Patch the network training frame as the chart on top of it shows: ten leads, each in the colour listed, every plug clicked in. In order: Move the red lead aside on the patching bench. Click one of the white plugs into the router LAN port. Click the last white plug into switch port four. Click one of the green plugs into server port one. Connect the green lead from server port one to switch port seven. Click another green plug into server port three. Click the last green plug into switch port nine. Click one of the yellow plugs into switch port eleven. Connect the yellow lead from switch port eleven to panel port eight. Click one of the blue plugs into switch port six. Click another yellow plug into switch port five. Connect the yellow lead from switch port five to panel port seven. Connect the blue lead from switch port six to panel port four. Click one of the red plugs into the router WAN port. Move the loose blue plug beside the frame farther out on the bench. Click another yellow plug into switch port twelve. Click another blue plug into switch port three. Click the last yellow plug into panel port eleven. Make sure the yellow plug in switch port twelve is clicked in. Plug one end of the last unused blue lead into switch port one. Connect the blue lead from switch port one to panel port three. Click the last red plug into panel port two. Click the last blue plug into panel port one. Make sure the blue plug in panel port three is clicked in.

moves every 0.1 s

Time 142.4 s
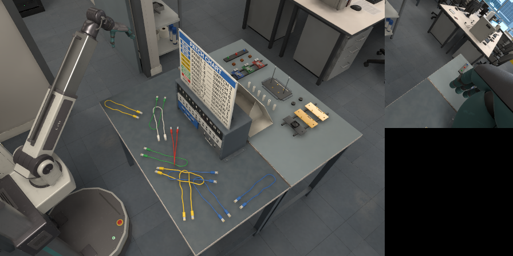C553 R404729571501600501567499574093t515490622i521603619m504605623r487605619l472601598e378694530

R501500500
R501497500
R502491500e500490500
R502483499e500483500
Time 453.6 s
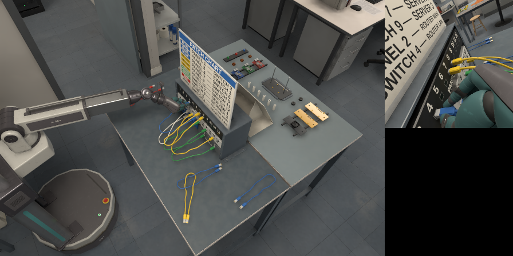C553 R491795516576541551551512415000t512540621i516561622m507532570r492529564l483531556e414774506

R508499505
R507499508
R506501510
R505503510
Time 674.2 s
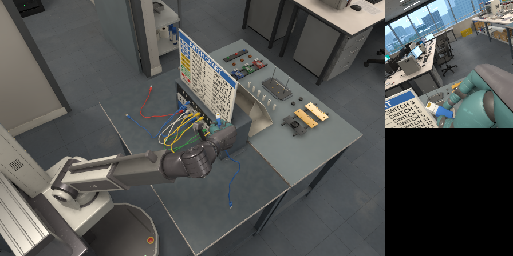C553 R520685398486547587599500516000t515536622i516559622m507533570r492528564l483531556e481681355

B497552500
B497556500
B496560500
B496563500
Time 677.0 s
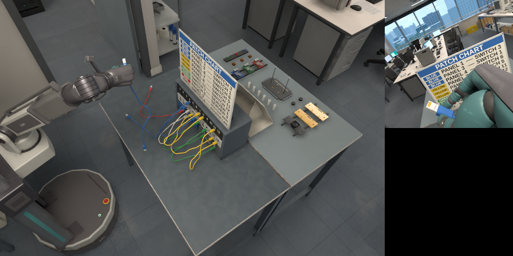C553 R431685468487547588599500515000t514537621i517561622m507533570r492528564l483531556e392681424

R490502532499511500500
R486503544498515500500
R484503551498517501500t503514495i502486496
R483503553499519501500t503517493i502483495
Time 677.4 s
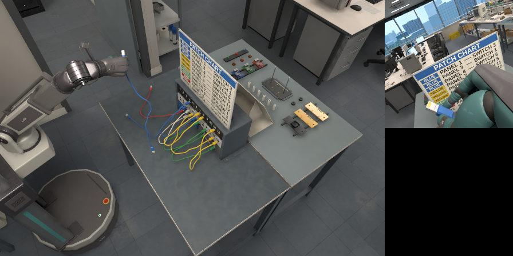C553 R426686485505548588600501494000t514537621i517561622m507533570r492528564l483531556e378682444

R483503553499519500500t504520491i503480493
R483503552499519500500t504522490i503477492
R483503552499519500500t504520491i503479492
R484504553498518500500t505522490i501477491
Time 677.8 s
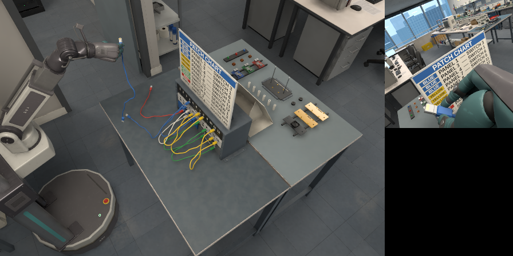C553 R419688507529549582594501466000t513538621i522559622m507533570r492528564l483531556e361684471

R486505553498518500500t506525488i499475489
R491505553499519500500t509528486i499473488
R495506554499519500500
R499507555500519500500i505473489
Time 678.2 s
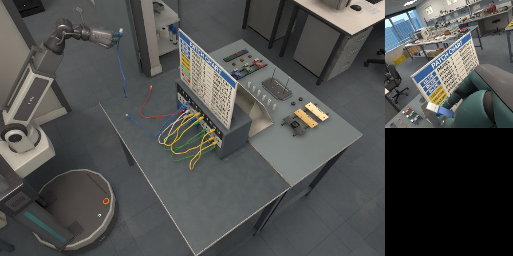C553 R415690530551550570581500441000t514537622i516559622m507533570r492528564l483531556e351686501

R501507554500519500500t506526487i504476491
R502508554500519500500t506527486i505474490
R502508554500519500500t505519491i503481494
R502507555500519499500t503512496i501489497
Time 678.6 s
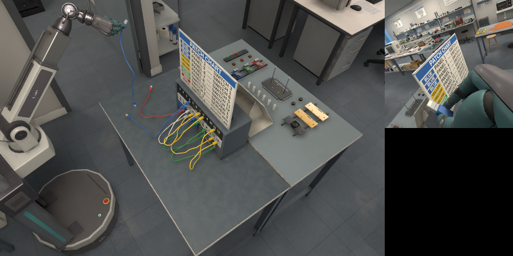C553 R415693553569550553561500420000t516537622i516560622m507533570r492528564l483531556e350687534

R503507554500518500500t503514494i502487496
R503507548500516500500t502513495i500489497
R503506538500513500500t503515494i502488497
R502503521500508500500t502513495i502489497
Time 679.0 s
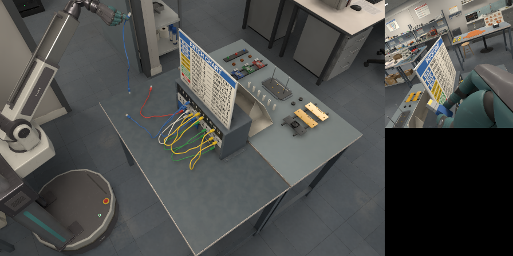C553 R416696573580550534539500408000t516537622i516560622m507533570r492528564l483531556e352688564

R502501506
hold
R501500499
hold
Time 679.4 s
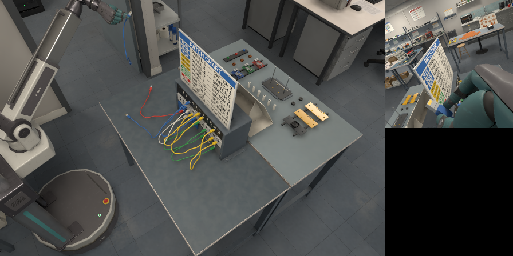C553 R416696575581550532537500407000t516536622i517560622m507533570r492528564l483531556e352688567

hold
R502501499
hold
R502500499
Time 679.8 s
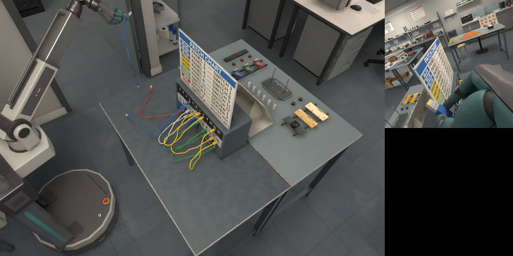C553 R416696575581550532537500407000t516536622i517560622m507533570r492528564l483531556e352688566

hold
hold
Rt500513495
hold
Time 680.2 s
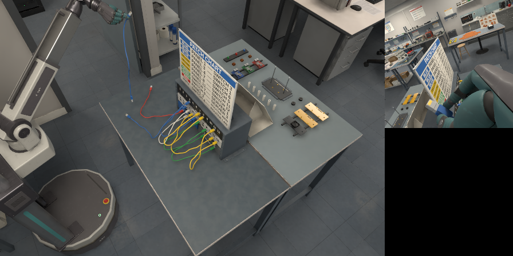C553 R416696575581550532537500407000t515536622i517560622m507533570r492528564l483531556e352688566

hold
hold
hold
hold
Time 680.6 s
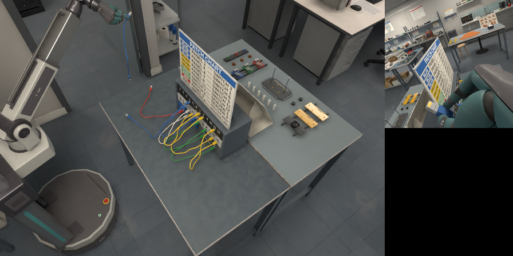C553 R416696575581550532537500407000t514537622i517560622m507533570r492528564l483531556e352688566

hold
hold
hold
hold
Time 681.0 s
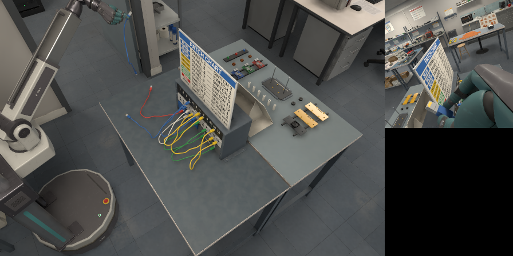C553 R416696575581550532537500407000t514537622i517560622m507533570r492528564l483531556e352688566

hold
hold
Rt503513495
hold
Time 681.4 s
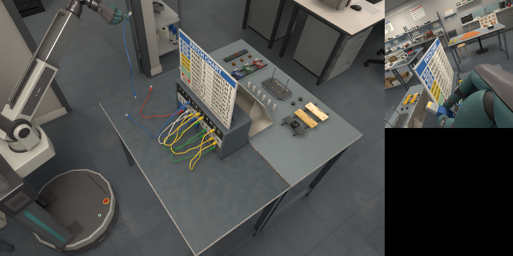C553 R416696575581550532537500407000t514537622i517560622m507533570r492528564l483531556e352688566

hold
hold
hold
hold
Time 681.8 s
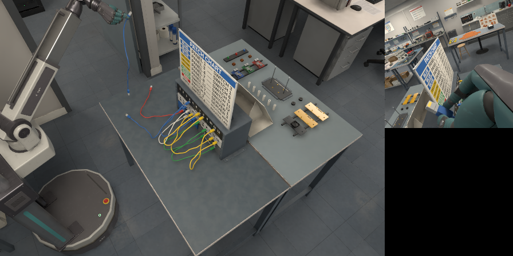C553 R416696575581550532537500407000t514537622i517560622m507533570r492528564l483531556e352688566

hold
hold
hold
hold
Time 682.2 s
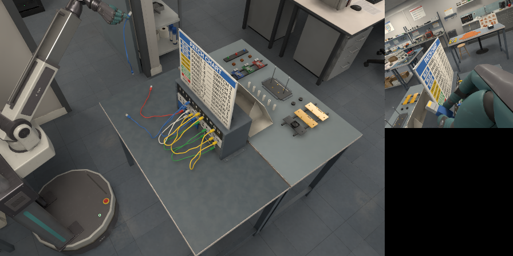C553 R416696575581550532537500407000t514537622i517560622m507533570r492528564l483531556e352688566

hold
hold
hold
hold
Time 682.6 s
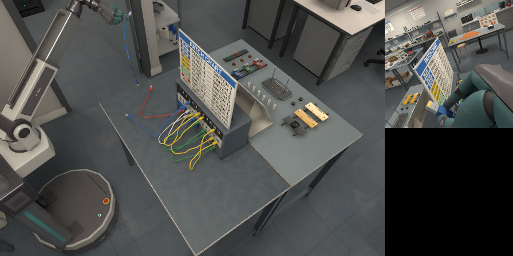C553 R416696575581550532537500407000t514537622i517560622m507533570r492528564l483531556e352688566

hold
hold
hold
hold
